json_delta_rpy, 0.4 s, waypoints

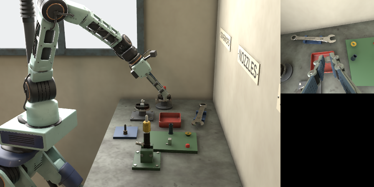R 484 258 167, 59 22 -77, 36 -93 1, 17. Base. Camera 820 -1170 640, -28 91 -31, 96 29 -1

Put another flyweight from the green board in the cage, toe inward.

{"arm": {"position": {"x": -127.8, "y": 67.6, "z": -18.5}, "rotation": {"roll": -0.1, "pitch": 0.7, "yaw": -8.7}, "grip": 0.00}, "base": {"forward": 0.1, "left": 0.1, "turn_left": 0.0}}
